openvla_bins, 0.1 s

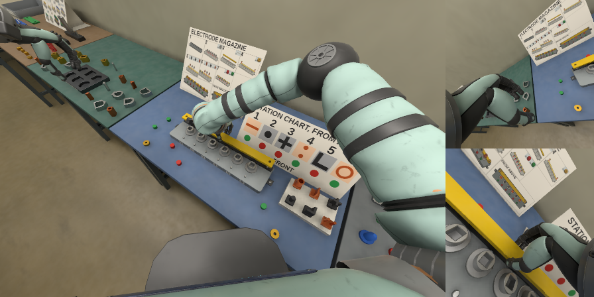R 4 -52 643, 2 59 81, 58 -66 47, 28, tips 13 18 105, 18 58 106, 4 59 105. L -403 -205 417, -1 57 82, -11 82 -57, 41, tips 12 -12 105, 18 -66 105, 3 -66 106. Base. Head -6 50. Camera 571, 1 -57 -82

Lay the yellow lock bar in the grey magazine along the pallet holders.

128 128 129 128 128 128 42 128 128 128 128 128 128 128 128 128 128 128 128 128 128 128 131 128 128 128 128 128 128 128 128 128 128 128 128 128 128
